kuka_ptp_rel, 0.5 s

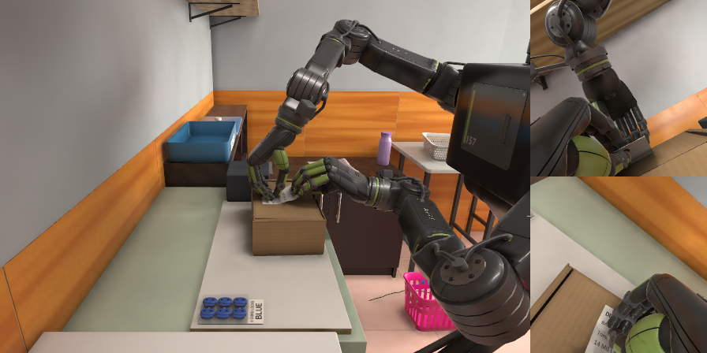R joints 114 13 -117 90 -90 59 -103, 521 3 100, -21 6 -98, 98 3 -21, 0, tips 16 43 121, 21 54 123, 4 55 123, -12 57 121, -28 61 109. L joints 54 24 -94 122 -48 -90 94, 468 -12 109, 87 -19 -45, -47 -2 -88, 0, tips 15 -43 124, 21 -54 125, 5 -53 125, -12 -52 121, -27 -51 109. Torso joints 375. Base. Camera 548 682 384, -1 -94 -34, -100 1 1

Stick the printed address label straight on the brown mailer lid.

R: PTP_REL {A1 -0.03, A2 -0.02, A3 0.00, A4 -0.07, A5 0.02, A6 0.00, A7 -0.05}
R: GRIP(7.5)
R: SET_thumb({thumb_x -0.9, thumb_y -12.2, thumb_z 5.1})
R: SET_index({index_x 0.1, index_y 7.4, index_z 2.9})
R: SET_middle({middle_x 0.1, middle_y 4.3, middle_z 2.0})
L: GRIP(14.8)
L: SET_thumb({thumb_x -1.8, thumb_y 21.0, thumb_z 3.2})
L: SET_index({index_x 0.2, index_y -13.2, index_z 2.6})
L: SET_middle({middle_x -0.1, middle_y -12.6, middle_z 2.1})
L: SET_ring({ring_x 0.0, ring_y -9.5, ring_z 1.0})
L: SET_little({little_x 0.1, little_y -11.4, little_z -0.1})
